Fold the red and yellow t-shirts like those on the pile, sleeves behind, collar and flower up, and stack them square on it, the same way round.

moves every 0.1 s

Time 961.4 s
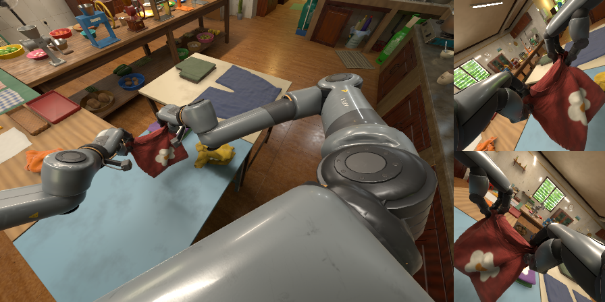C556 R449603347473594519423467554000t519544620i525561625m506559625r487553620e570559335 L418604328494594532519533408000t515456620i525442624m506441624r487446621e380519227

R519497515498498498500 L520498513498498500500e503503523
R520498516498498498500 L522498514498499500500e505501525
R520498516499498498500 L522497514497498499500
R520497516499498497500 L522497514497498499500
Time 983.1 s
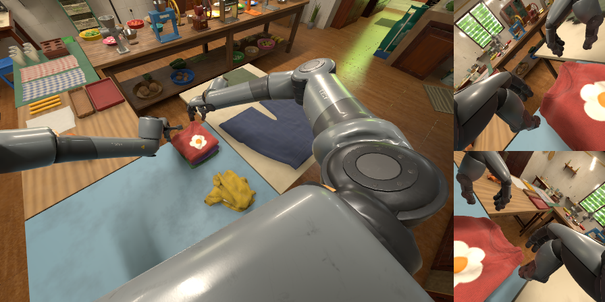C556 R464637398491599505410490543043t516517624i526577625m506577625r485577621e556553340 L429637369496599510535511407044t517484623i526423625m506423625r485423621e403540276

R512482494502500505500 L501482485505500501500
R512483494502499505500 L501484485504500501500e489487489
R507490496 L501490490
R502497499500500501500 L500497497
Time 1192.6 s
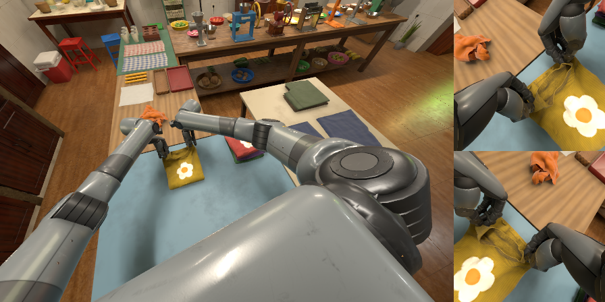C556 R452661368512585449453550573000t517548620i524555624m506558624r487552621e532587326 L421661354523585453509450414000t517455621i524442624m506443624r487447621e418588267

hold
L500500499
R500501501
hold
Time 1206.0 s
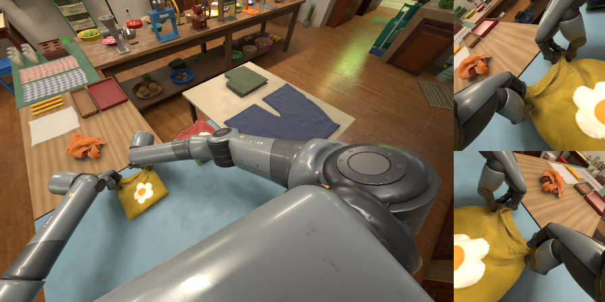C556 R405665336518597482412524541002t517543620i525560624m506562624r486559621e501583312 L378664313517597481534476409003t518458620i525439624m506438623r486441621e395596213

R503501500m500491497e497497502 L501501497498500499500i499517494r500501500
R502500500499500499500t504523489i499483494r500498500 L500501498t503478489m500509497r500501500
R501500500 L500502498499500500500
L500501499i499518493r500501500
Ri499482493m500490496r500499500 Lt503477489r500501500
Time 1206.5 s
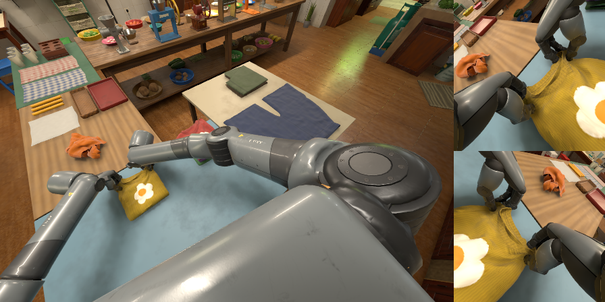C556 R406664336519596481412525541002t517543621i525560624m506562624r487557621e500581312 L378664312517596479534474410003t517458620i525439624m506439624r487443621e395596213

Rt504524488
Lr500501500
Lm500509496
hold
Lm500510496
R501499500 L500500499
R502488499 L501490497
R503477497 L503478496
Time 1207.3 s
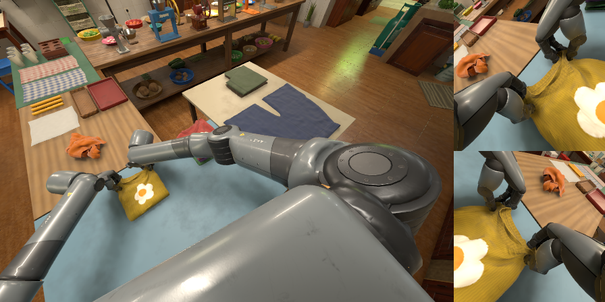C556 R407662335519596481412526541002t517543621i525560624m506562624r487556621e502581314 L379662312517596479534474410002t517458621i525439624m506439624r487444621e394595212

R503471496 L504472496
R504470496r500499500 L504471495
R506471495500500500500 L506471494501500500500
R508472494501500501500e518492517 L507471494
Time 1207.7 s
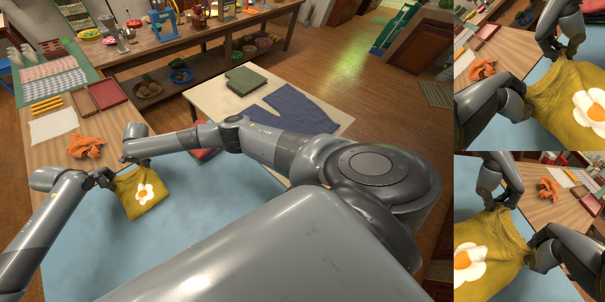C556 R408650333519596482412525541002t517542621i525560624m506562624r487556621e509579321 L381650310517597480534475409002t517458621i525439624m506439624r487444621e392592207

R509472494501500502500e518492516 L508472493501500501500
R509471493500500502500e517493514 L509471494502500501500
R509471493500500502500e515493512 L509472494502500500500
R509472494501500502500 L508473494502500500500
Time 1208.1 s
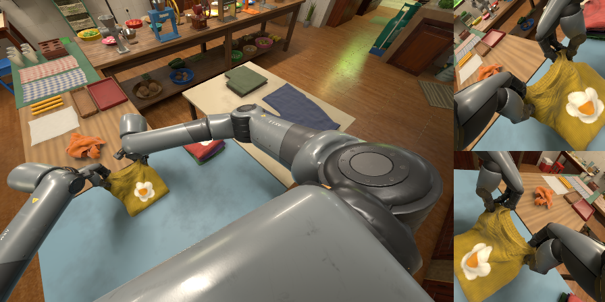C556 R412637331516597483412521541002t517543621i525560624m506562624r487555621e517576328 L385637307516597483535478409002t517458621i525439624m506439624r487444621e390589202

R510474499501500502500 L509473498502500501500
R512476503 L512475502502500501500
R513476505500500501500 L513476506502500501500
R513476505501500502500 L512477506502500500500
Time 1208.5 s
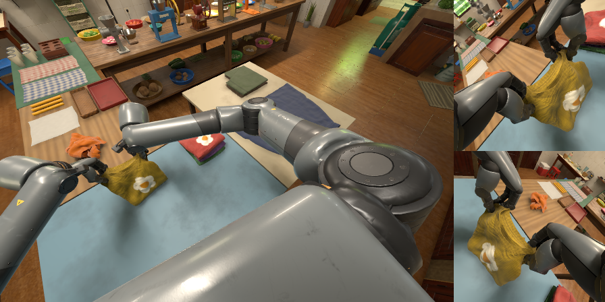C556 R417626331513598485411518542002t517543621i525560624m506562624r487555621e524573332 L390626307514598486535482408002t517458621i525439624m506439624r487444621e389587202

R513476505501500502500 L512476505502500500500
R513476504500500502500 L512475504502500501500
R513476504500499502500 L513475504502500501500
R512478505501500501500 L512478504
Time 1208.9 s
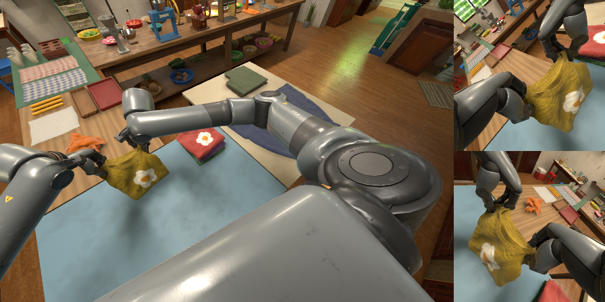C556 R422615333509599486410515542002t517543621i525560624m506562624r487555621e531570335 L395615310513599489535485408002t517457621i525439624m506439624r487444621e388586204

R507486503501500501500 L507487503501500500500i498519493r500501500
R502495501 L502496501
hold
Lt503476488
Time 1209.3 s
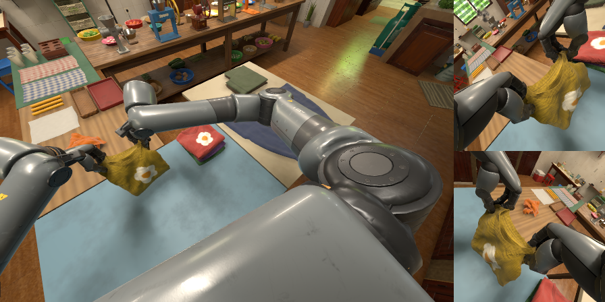C556 R424612334508599487410513542002t517543621i525560624m506562624r487555621e533569336 L397612310513599490536486408002t517458621i525439625m506439624r487445621e387585205

hold
hold
hold
R500501501 L500500501m500510496
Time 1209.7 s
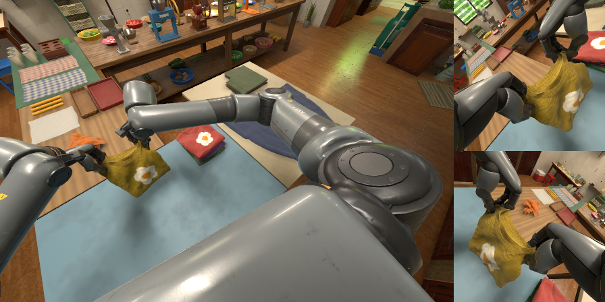C556 R424612334508599487410513542002t517543621i525560624m506562624r487555621e533569336 L397612310513599490536486408002t517457621i525439625m506439624r487445621e387585205

hold
R501500500 L500500500
Li498519492
hold
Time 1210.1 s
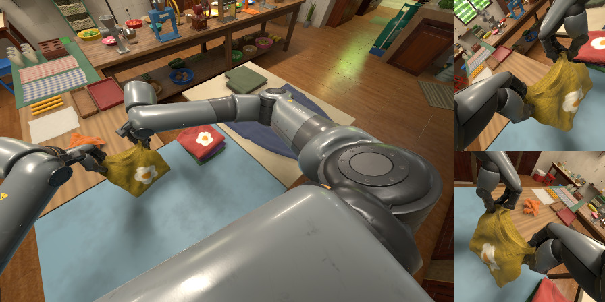C556 R424612334508599487410513542002t517543621i525560624m506562624r487555621e533569336 L397612311513599490535486408002t517458621i525439625m506440624r487445621e387585206

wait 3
R500500500
hold
hold
R510495508e510494504 L510496507
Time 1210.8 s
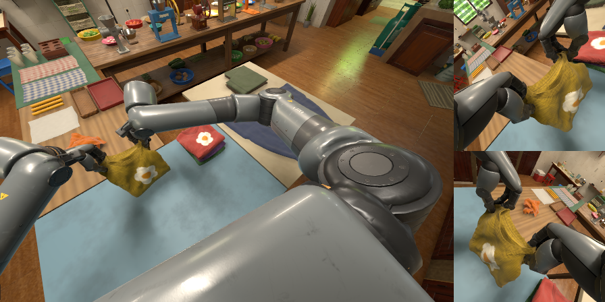C556 R424612334508599487410513542002t517543621i525560624m506562624r487555621e533569336 L397612311513599490535486408002t517458621i525439625m506440624r487445621e387585206

R520491516 L521491515
R525489519 L525489519
R526490519 L525490520501501500500
R524490519 L524490518
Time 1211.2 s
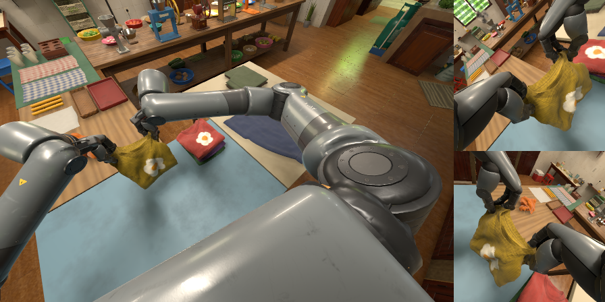C556 R434608342508599487410513542002t517543621i525560624m506562624r487555621e543566338 L406608318513599491535487407002t517458621i525439625m506440624r487445621e387587216

R522490517500500501500 L523490516501500500500
R523490517 L523490517
R524490519 L524490518
R527494520 L526494520
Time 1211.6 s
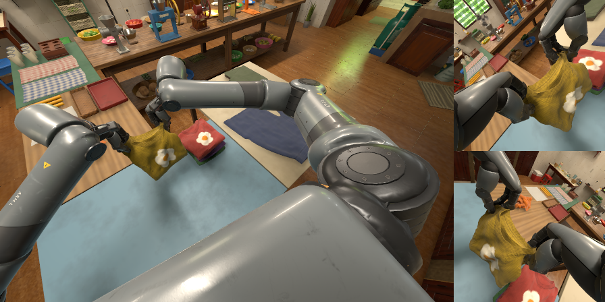C556 R444603350507599487410512542002t517543621i525560624m506562624r487555621e553564338 L417603326513599491535487407002t517458621i525439625m506440624r487445621e389587228

R529498521 L529498522
R530499522e525492497 L530499522
R530499522e525491496 L530499522501501500500
R530499521500501500500e524493495 L529499521
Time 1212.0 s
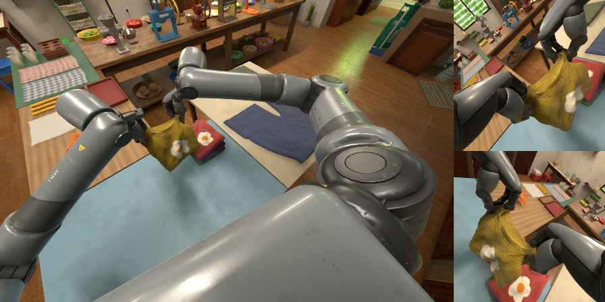C556 R457603360507599487410512542002t517543621i525560624m506562624r487555621e564561337 L430603336513599491535487407002t517458621i525439625m506440624r487445621e394588242

R531500521e523493494 L530499521
R531499522 L530499522
R530499522 L530500522500501500500
R530500522500501499500 L530500521
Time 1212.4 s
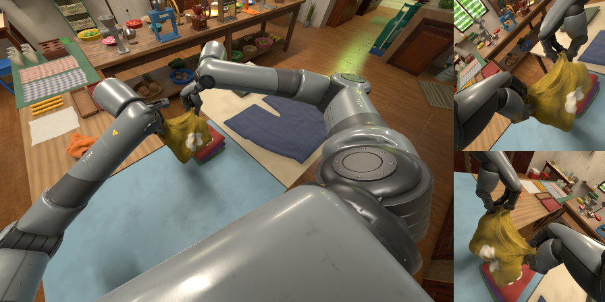C556 R471603369507599487410512543002t517543621i525560624m506562624r487555621e574558334 L443603346512599491534487407002t517458621i525439625m506440624r487445621e401587255

R528499521 L528499520
R521499515 L521499515
R513500509 L513499510
R509499507 L509500507e504495508
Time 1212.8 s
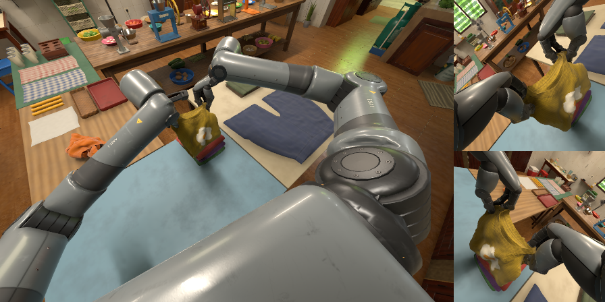C556 R480603376507599487411512544002t517543621i525560624m506562624r487555621e579556332 L452603353512599491534487407002t517458621i525439625m506440624r487445621e407585263

R509499506 L508500506501501500500
R510500507500501500500 L508500507
R510500506 L509500507
R506500504
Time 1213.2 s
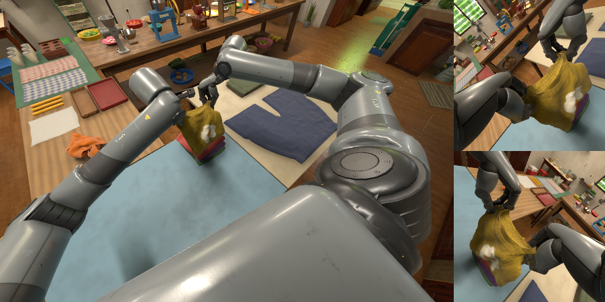C556 R485603379507599487411512544002t517543621i525560624m506562624r487555621e581555331 L456603356512599491533488406002t517458621i525439625m506440624r487445621e410583266

L502499501
hold
hold
hold
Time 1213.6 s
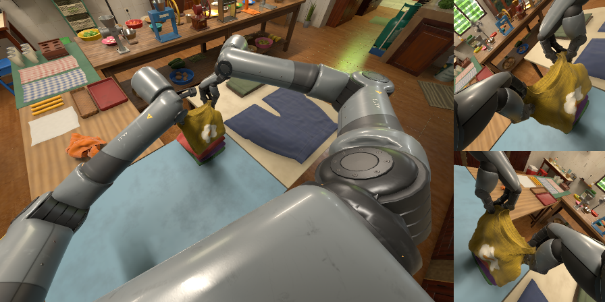C556 R485603380507599487411512544002t517543621i525560624m506562624r487555621e581555331 L457603357512599492533488406002t517458621i525439625m506440624r487445621e410583267

hold
R500502500e501500500 L500502499e500502500
R500508499e501507500 L500508499e500509500
R500515499e501515500 L499515500e500516501
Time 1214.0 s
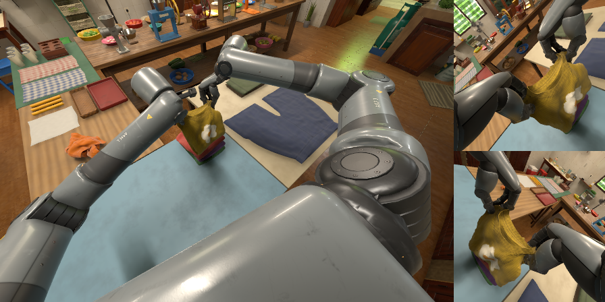C556 R485603380507599487411512544002t517543621i525560624m506562624r487555621e581555331 L457603357512599492533488406002t517458621i525439625m506440624r487445621e410583267

R500517500e501517500 L500517500e500517501
R500512501e500513500 L500512500e500512501
hold
hold
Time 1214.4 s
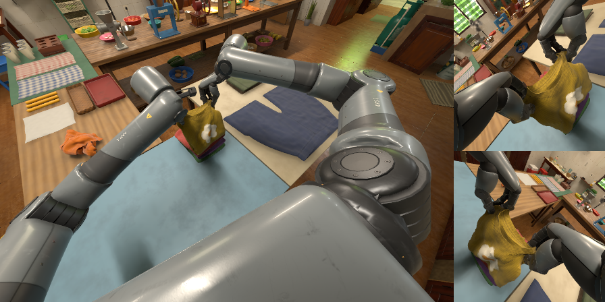C556 R485603380507599487411512544002t517543621i525560624m506562624r487555621e581555331 L457603356512599492533488406002t517458621i525439625m506440624r487445621e410583266

hold
hold
hold
hold
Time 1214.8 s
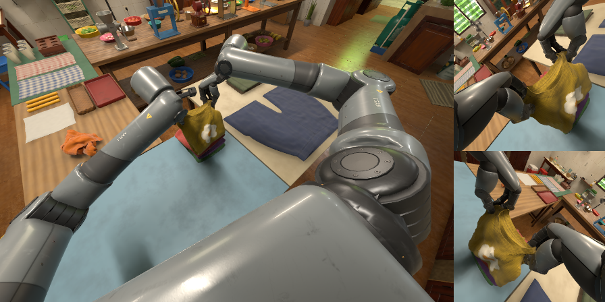C556 R485603380507599487411512544002t517543621i525560624m506562624r487555621e581555331 L457603356512599492533488406002t517458621i525439625m506440624r487445621e410583267

hold
R498503502 L498503502499500500500
R496507505500500499500 L495507505
R495508507 L494509507499500499500
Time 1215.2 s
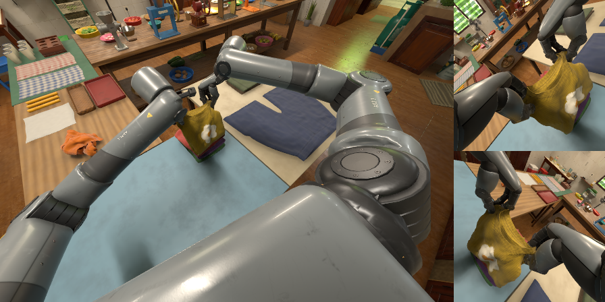C556 R484604381508599487411513544002t517543621i525560624m506562624r487555621e579556332 L456604358512599491533487406002t517458621i525439625m506440624r487445621e410583267

R494508507500500499500 L494509508498500499500
R492510509499500499500 L493510509
R491511511499500498500 L491511510498500499500
R490511513499499498500 L490512511
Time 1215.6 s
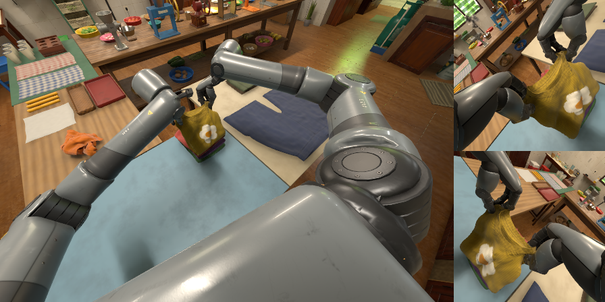C556 R481609385510598485412515544002t517543621i525560624m506562624r487555621e574558334 L453609362514598488533484407002t517458621i525439625m506440624r487445621e411583268

R489512513499499498500 L490512513498499499500
R490513512 L491513512
R491514511500500498500 L492514510498500500500
R491514510500500498500 L492514509498500500500
